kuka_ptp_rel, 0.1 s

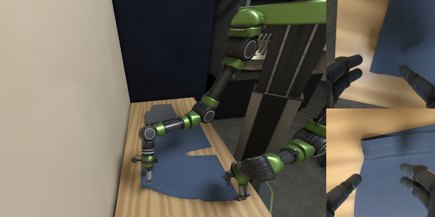R joints 26 26 69 35 -78 115, 623 -424 72, -2 -1 -100, -80 -60 2, 57, tips 0 -38 146, 12 37 147, -12 37 147. L joints -28 12 88 38 -103 84, 457 -53 63, 8 0 -100, -65 -75 -5, 54, tips 0 36 146, 12 -35 147, -12 -35 147. Torso joints 683. Base. Camera 959 -62 761, -68 -52 -51, -59 81 -4

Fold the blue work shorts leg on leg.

R: PTP_REL {A1 0.05, A2 1.05, A3 -2.73, A4 0.05, A5 1.23, A6 -0.98}
R: GRIP(51.6)
R: SET_thumb({thumb_x 0.0, thumb_y -5.4, thumb_z 0.9})
R: SET_index({index_x 0.0, index_y 3.7, index_z 0.4})
R: SET_middle({middle_x 0.0, middle_y 3.7, middle_z 0.4})
L: PTP_REL {A1 0.01, A2 0.27, A3 -1.30, A4 0.10, A5 0.52, A6 -0.22}
L: GRIP(55.7)
